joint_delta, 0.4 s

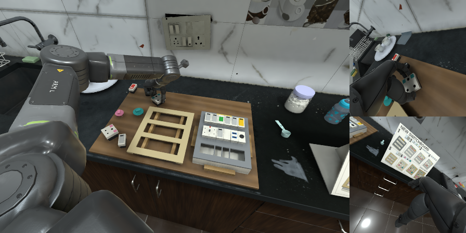R joints -34 69 69 120 91 -88 -2, 307 -464 225, 0 0 -100, 97 24 0, 96, tips 15 -12 123, 21 106 124, 4 106 125, -13 107 122, -28 104 102. L joints 93 60 -109 84 57 -85 113, 502 498 46, 0 0 -100, -15 -99 -1, 46, tips 15 -15 124, 24 -76 125, 6 -76 125, -10 -40 66, -22 -39 60. Torso joints 312. Base. Head 38 44. Camera 68 50 545, 54 44 -71, 61 -79 -2

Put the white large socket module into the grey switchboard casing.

Rt500500500i500500500m500500500r500500500l500500500 L504501502503501495498482t502476495i499511498m500511497r500500496l501499497 B500500500 E500500
